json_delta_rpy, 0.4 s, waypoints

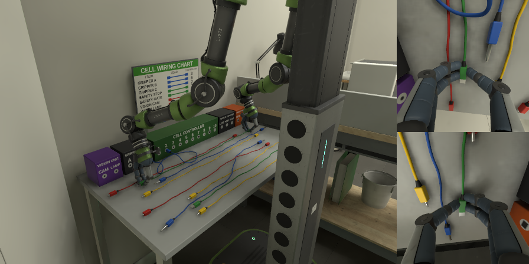R 366 -345 819, 7 -5 -100, 100 3 7, 7, tips 0 -13 144, 12 10 146, -12 10 146. L 361 413 817, 7 5 -100, -100 3 -7, 8, tips 0 14 144, 12 -11 146, -12 -11 146. Base. Camera -441 893 1397, 65 -65 -38, -71 -70 -2

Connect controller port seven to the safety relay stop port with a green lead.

{"right": {"position": {"x": -0.4, "y": 3.5, "z": 15.5}, "grip": 0.00, "thumb": {"thumb_x": 0.0, "thumb_y": 6.0, "thumb_z": -1.0}, "index": {"index_x": 0.0, "index_y": -4.0, "index_z": -1.0}, "middle": {"middle_x": 0.0, "middle_y": -6.0, "middle_z": -2.0}}, "left": {"position": {"x": -0.4, "y": -3.0, "z": 15.5}, "rotation": {"roll": 0.0, "pitch": -0.2, "yaw": 0.0}, "grip": 0.00, "thumb": {"thumb_x": 0.0, "thumb_y": -6.0, "thumb_z": -2.0}, "index": {"index_x": 0.0, "index_y": 6.5, "index_z": -2.5}, "middle": {"middle_x": 0.0, "middle_y": 5.5, "middle_z": -2.0}}, "base": {"forward": 0.0, "left": -0.2, "turn_left": 0.0}}
